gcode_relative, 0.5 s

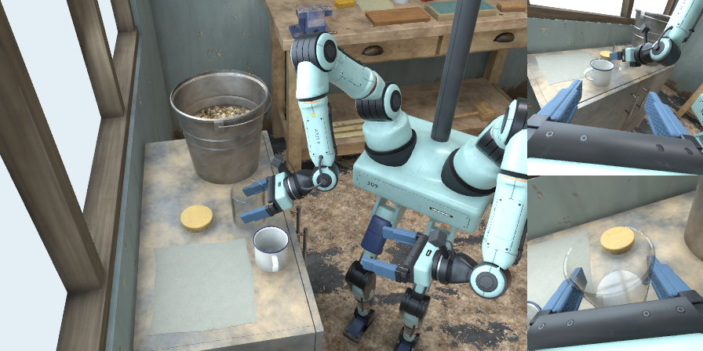R 385 -323 877, 51 -74 -44, -82 -57 0, 91. L 401 53 960, 3 -98 -21, -100 -3 0, 94. Camera 1086 274 1748, -61 -47 -64, -59 81 -3

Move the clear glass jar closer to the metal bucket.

T1 G91 G1 X-0.6 Y1.5 Z-14.9 A0.0 B0.0 C0.0 S81.2
